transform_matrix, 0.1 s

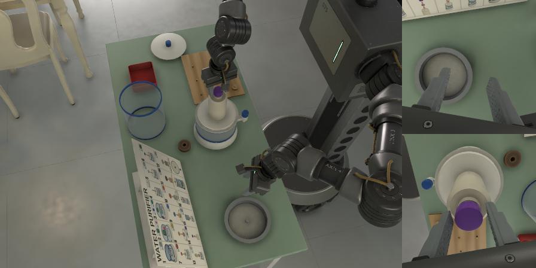R 500 10 1001, 0 0 -100, 99 15 0, 46. L 497 348 942, 32 -13 -94, -38 -92 0, 50. Camera 750 748 2077, -12 -47 -87, -97 25 0
right matrix: -0.153 0.988 -0.003 0.500 0.988 0.153 -0.002 0.010 -0.001 -0.003 -1.000 1.001; gripper: 0.046
left matrix: 0.866 -0.381 0.323 0.497 -0.358 -0.925 -0.131 0.348 0.349 -0.002 -0.937 0.942; gripper: 0.050

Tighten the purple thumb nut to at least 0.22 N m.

right matrix: -0.613 0.790 -0.002 0.499 0.790 0.613 0.001 0.010 0.002 -0.001 -1.000 1.001
left matrix: 0.866 -0.381 0.323 0.497 -0.358 -0.924 -0.131 0.348 0.349 -0.002 -0.937 0.942
